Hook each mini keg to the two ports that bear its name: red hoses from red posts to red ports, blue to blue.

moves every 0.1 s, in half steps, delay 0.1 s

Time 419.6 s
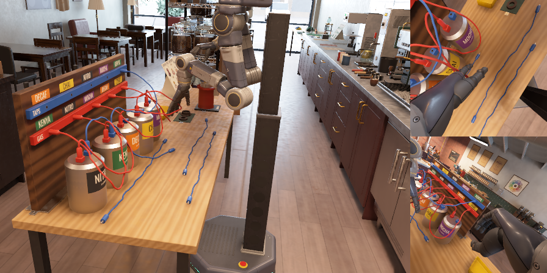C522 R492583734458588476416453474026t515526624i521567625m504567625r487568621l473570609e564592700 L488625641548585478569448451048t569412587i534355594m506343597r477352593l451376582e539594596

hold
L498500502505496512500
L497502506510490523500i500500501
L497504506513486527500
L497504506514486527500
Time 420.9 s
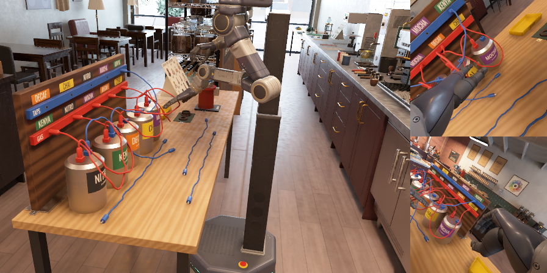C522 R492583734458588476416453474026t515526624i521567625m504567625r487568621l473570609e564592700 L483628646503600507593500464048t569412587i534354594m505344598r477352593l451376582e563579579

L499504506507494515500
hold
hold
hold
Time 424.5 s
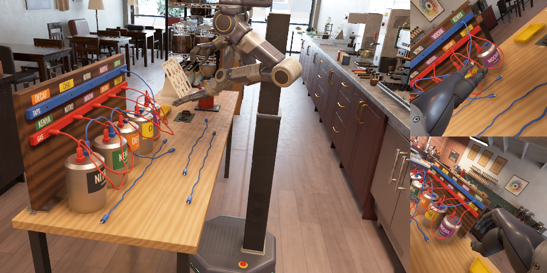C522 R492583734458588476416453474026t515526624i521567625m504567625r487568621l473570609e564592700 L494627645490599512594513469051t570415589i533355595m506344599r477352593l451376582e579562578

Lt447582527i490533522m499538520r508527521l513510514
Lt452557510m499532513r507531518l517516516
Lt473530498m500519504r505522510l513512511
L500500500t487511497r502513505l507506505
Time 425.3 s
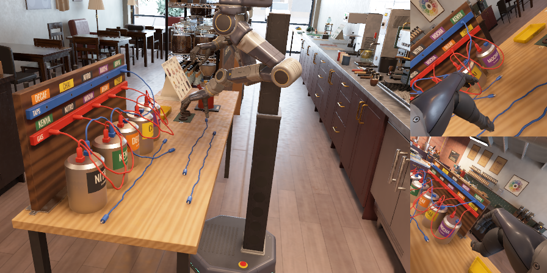C522 R492583734458588476416453474026t515526624i521567625m504567625r487568621l473570609e564592700 L494628645490599513594513469096t516510624i521396625m504395625r487395622l471396602e579562577

L490570497500518496500t500489500i500512500m500512500r500512500l501506503
L489570495500520496500t500489500i500512500m500512500r500512500l500509503
L491570495498520496500t500488500i500511500m500512500r500512500l500511503
L492570497498518498500t500489500i500512500m500512500r500512500l500510501
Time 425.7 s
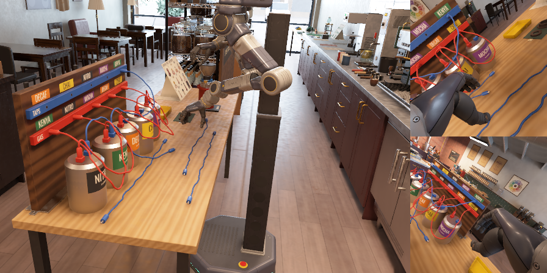C522 R492583734458588476416453474026t515526624i521567625m504567625r487568621l473570609e564592700 L492641644494599513590511458069t515494625i521411625m504410625r487410622l473405607e567570570

L490568499500516498500t500490500i500512500m500512500r500512500l500513500
L486566501500514498500t500491500i500512500m500512500r500512500l500511500
L480566502500512498500t500491500i500511500m500512500r500511500l500512500
L470560503500508498500t500495500i500506500m500505500r500505500l500505500
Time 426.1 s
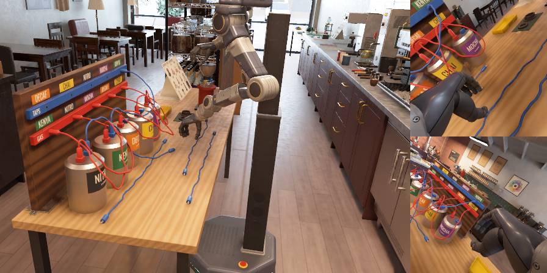C522 R492583734458588476416453474026t515526624i521567625m504567625r487568621l473570609e564592700 L489658644498599512583508444036t515479625i521428626m504427626r487427622l472423609e555576567

L456548504t500496500i500504500m500504500r500504500l500505500
L444536507498502500500t500499499l500504500
L437522510t501492498i500505499m500504499e432522506
L433508510t500498500i501500500m500501500
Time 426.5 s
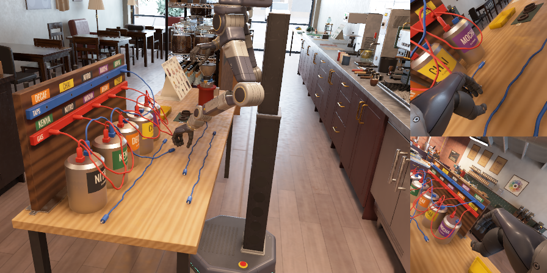C522 R492583734458588476416453474026t515526624i521567625m504567625r487568621l473570609e564592700 L482669645500599512581507441024t515473625i521435626m504434626r487434622l472430609e542583569

L431502510i500499500
L441502509
L468500505
hold
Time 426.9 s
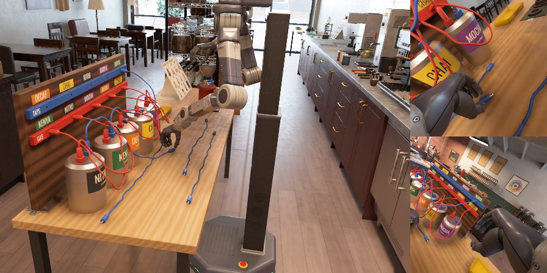C522 R492583734459588476416453474026t515526624i521567625m504567625r487568621l473570609e564592700 L465671647501599512580506441020t515471624i521436625m504436626r487435622l472433609e528587570

hold
L502498500
hold
hold
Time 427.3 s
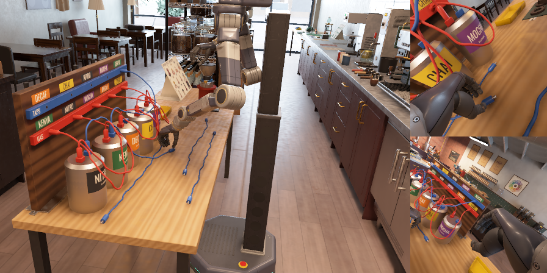C522 R492583734458588476416453474026t515526624i521567625m504567625r487568621l473570609e564592700 L464671648500599512580507441021t515471624i521435625m504436626r487435622l472433609e527587571

L502516500
L502530500
L502528500
L502522500
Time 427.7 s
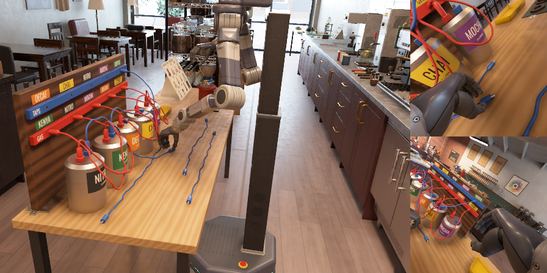C522 R492583734458588476416453474026t515526624i521567625m504567625r487568621l473570609e564592700 L464675648500599511580507441021t515471624i521435625m504436626r487435622l472433609e527588573

L502518498
L502514498
L502508500
Lt500495500i500505500m500505500r500505500l500505500
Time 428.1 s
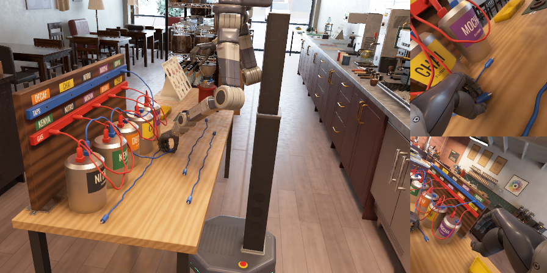C522 R492583734458588476416453474026t515526624i521567625m504567625r487568621l473570609e564592700 L464678648500599512580507441021t515471624i521435625m504436626r487435622l472433609e527589574

hold
Lt500495500i500505500m500506500r500506500l500505500
Lt500494500i500506500m500506500r500506500l500505500
Lt501493498i500503499m500502499r500506500l500507500
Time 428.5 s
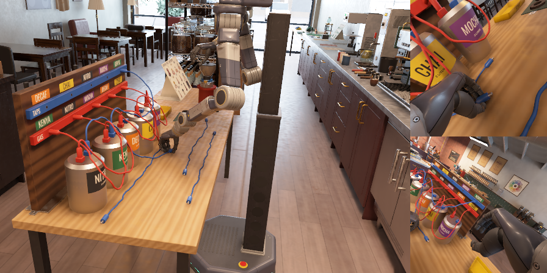C522 R492583734458588476416453474026t515526624i521567625m504567625r487568621l473570609e564592700 L464678648500599512580507441016t515470625i521440626m504440626r487440622l472438609e527589574

Lt502480494i500510497m500506497r500506500l500507500
Lt504469488i499515494m500509496r500505500l500505500
Lt504466486i499517493m500510496
hold
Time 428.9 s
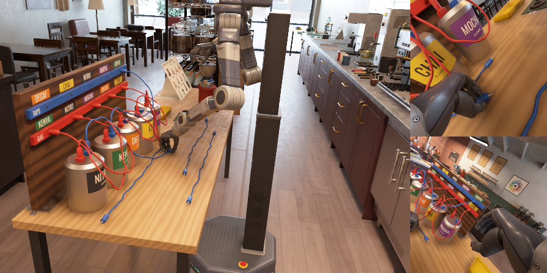C522 R492583734458588476416453474026t515526624i521567625m504567625r487568621l473570609e564592700 L464678648500599512580507441012t515469625i521442626m504442626r487446622l472445609e527589574

hold
hold
hold
L500490498
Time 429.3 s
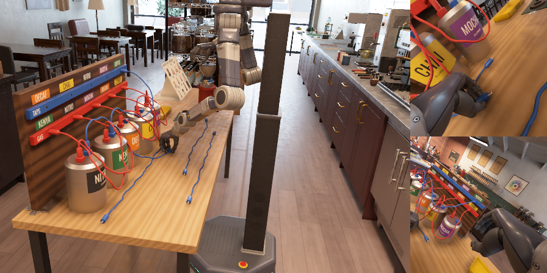C522 R492583734458588476416453474026t515526624i521567625m504567625r487568621l473570609e564592700 L464678648500599512580507441011t515468624i521441626m503442626r487447622l472446609e527589575

L502472496
L507448485t503471489i499516494l501501500
L511430471502498500500t502476492i499514496m501508497
L511416465504488500500
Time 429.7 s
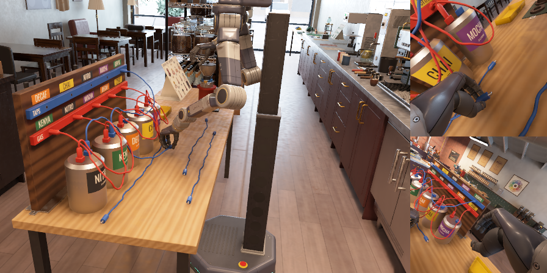C522 R492583734459588476416453474026t515526624i521567625m504567625r487568621l473570609e564592700 L465670645500599512580507441011t515467625i522441626m503442626r487447623l472447609e528587570

L507410465506480497500t502473490i498516494m501509496r501503499l500501500e538468458
L499416468509472493500t503469488i498518493m501511496r501504499
L491426473509466493500t503466486i499520492m501512495
L486432475507466493500
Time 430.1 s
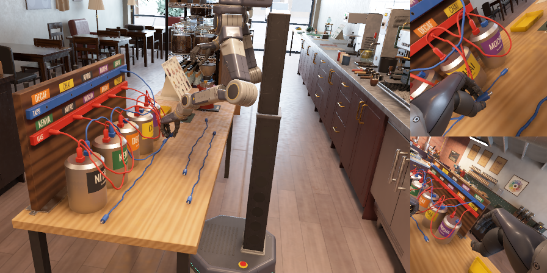C522 R492583734458588476416453474026t515526624i521567625m504567625r487568621l473570609e564592700 L465651638501598517590507457011t516467625i520441626m504442627r487447623l473448609e536580561

L486434475507466493500l500501500
L484434473505464493500t503466485r501507497
L484432473505464493500e526502518
L484430475506466495500e518504518
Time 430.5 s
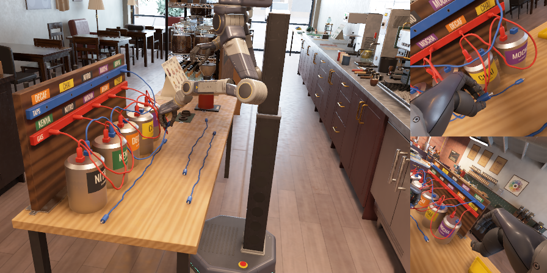C522 R492583734458588476416453474026t515526624i521567625m504567625r487568621l473570609e564592700 L462636632500597523599504484011t516467625i524441626m504442627r488447623l473449609e546579564

L486432473504466496500e516510527
L488432475504464496500e513514531
L488432477504464498500e509516531
L490432479506464501500e505514530
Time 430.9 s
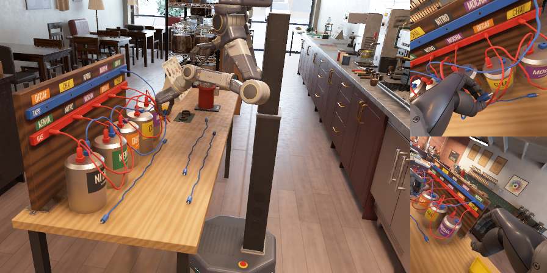C522 R492583734458588476416453474026t515526624i521567625m504567625r487568621l473570609e564592700 L458620627496597526599501511011t516468625i524441626m504443627r488448623l472449609e550580569

L494432478506464503500
L498432478506466503500
L498432480508466503500
L496436480510466503500
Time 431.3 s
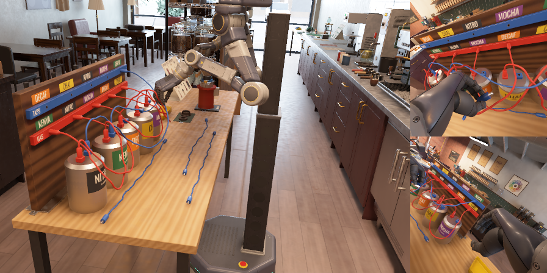C522 R492583734458588476416453474026t515526624i521567625m504567625r487568621l473570609e564592700 L457605622486595529592502538011t516468625i524441626m504443627r488448623l472449609e551584576

L490442483511466505500
L476448484511466505500
L463454487511466505500
L449462489510466503500
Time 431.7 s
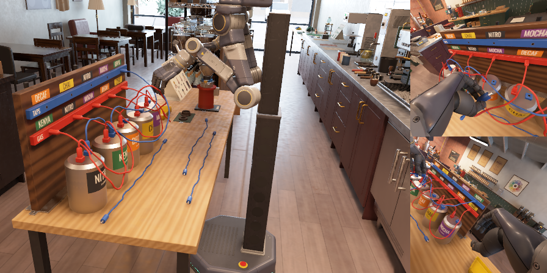C522 R492583734458588476416453474026t515526624i521567625m504567625r487568621l473570609e564592700 L452592618475591532579500561011t516468625i524441626m504443627r488448623l472450609e545590586

L437468490510466503500t502469487i496518493
L429470488508466503500t502474491i496515495m500509496r500505497
L427472489508466501500
L427472491508466501500i499516494m501509496
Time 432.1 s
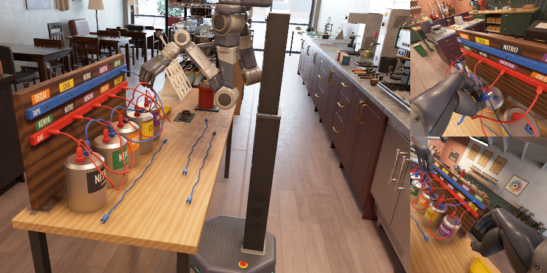C522 R492583734458588476416453474026t515526624i521567625m504567625r487568621l473570609e564592700 L437585616465588531560496580011t516467625i521440627m503443627r487449622l472450609e527596606

L427472491508464501500t501473490i500517494
L427474489508464501500e415470576
L425478489506466499500
L425498493503470492500t501472489i498518493m501510495r501503499l500501500
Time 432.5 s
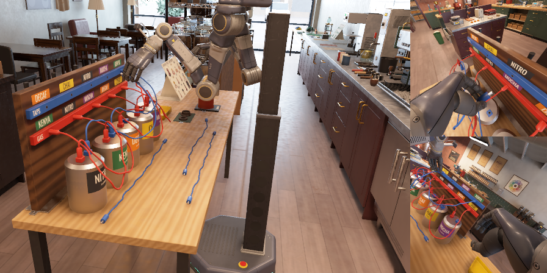C522 R492583734458588476416453474026t515526624i521567625m504567625r487568621l473570609e564592700 L420580614457587526536490593011t517468625i522441627m504443627r487450622l472449609e507592624

L427520495503476486500t501473490i498517494m501509496
L436542498500484480500t501470488i499518493m501510495
L446556501498490478500t501468487i499520492m500511495r501504498
L464550503498494482500t502465485i499522492m500512495
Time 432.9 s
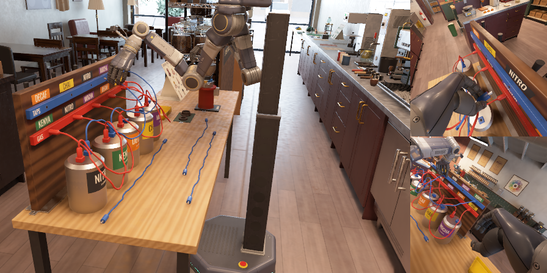C522 R492583734458588476416453474026t515526624i521567625m504567625r487568621l473570609e564592700 L404586613466592520519486597011t517468625i522441627m504443626r487450622l472450609e491583633

L480534502499498486500
L492516501t501468487i498520492m502510495
Lt500472490i494516494m502508496r501503499
L504500500m501509496
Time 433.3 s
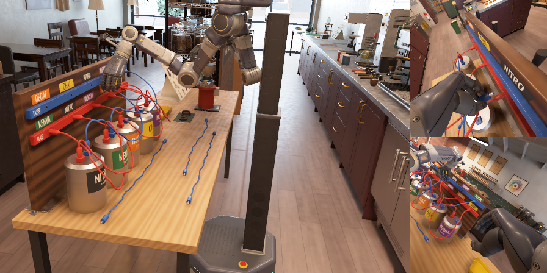C522 R492583734458588476416453474026t515526624i521567625m504567625r487568621l473570609e564592700 L400593613473595519516485598010t518468626i524442627m504445626r487449622l472450609e486580634

hold
Li499518493
hold
L494496499499502494500
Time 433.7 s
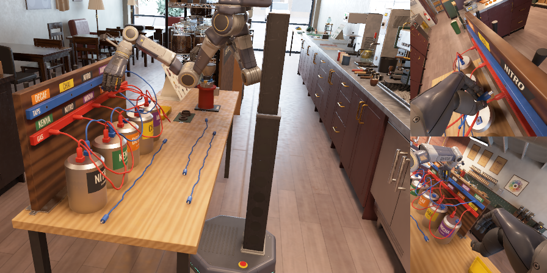C522 R492583734458588476416453474026t515526624i521567625m504567625r487568621l473570609e564592700 L400593613473594519516485598010t518468626i522440627m503445626r488450622l472450609e486580634

L482490500497508484500
L474486500496514476500
L472486499496516474500
L476488498496512480500
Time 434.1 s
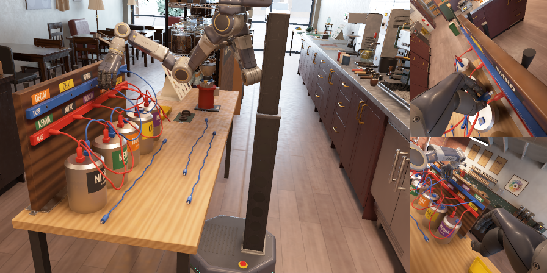C522 R492583734458588476416453474026t515526624i521567625m504567625r487568621l473570609e564592700 L396591614487598518521485597010t518468626i523441627m503445626r488450622l472450609e479575635

L482494500
L488496501
L492498501
L492498501
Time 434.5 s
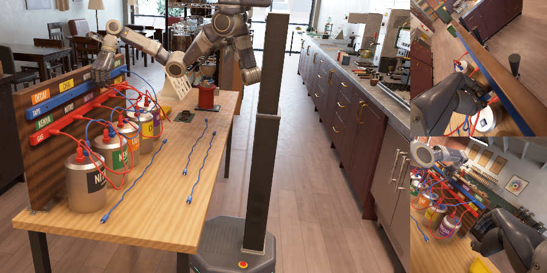C522 R492583734459588476416453474026t515526624i521567625m504567625r487568621l473570609e564592700 L392590614494598517524485596010t518468626i523441627m503445626r488450622l472450609e473569634

L492498501
L492500501
L490498501500496500500t500470489i497519493r500503498l500501500
L490498501t500468487i497520492m501510495
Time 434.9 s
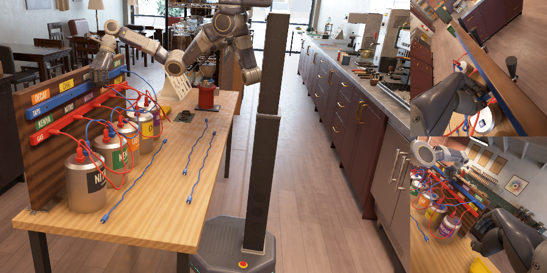C522 R492583734458588476416453474026t515526624i521567625m504567625r487568621l473570609e564592700 L390590614495598517523485596010t518468626i523441627m503445626r488450622l472450609e471568634

L492498503500498502500t501465485i496521492r500504498
Lt502463484i496522491m502511495
L494498501
hold
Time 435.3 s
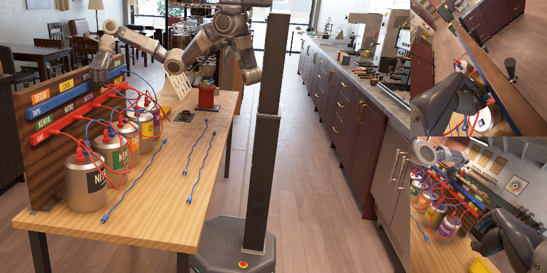C522 R492583734458588476416453474026t515526624i521567625m504567625r487568621l473570609e564592700 L390590614495598517521485597010t517467626i519441627m503445627r487450622l472451609e470567634

hold
Lt505452474i499530486m502516492r501506497
L494498501t506448468i499533484m502517491
L482498504500492500500t506447467i498533483m500518490r502506497
